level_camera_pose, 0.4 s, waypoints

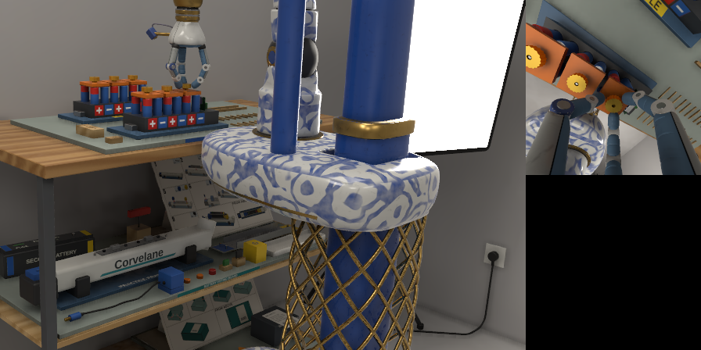R -181 196 1689, 0 100 1, 63 -1 78, 29, tips 0 -23 147, 20 12 146, -18 11 146. Base. Camera 1186, 1 24 97, 100 -5 0
R455549672500600501563499578029t500500500i500500500m500500500 B500500500

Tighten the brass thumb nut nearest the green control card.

R455549672500600500476500597031i501500500m498501500
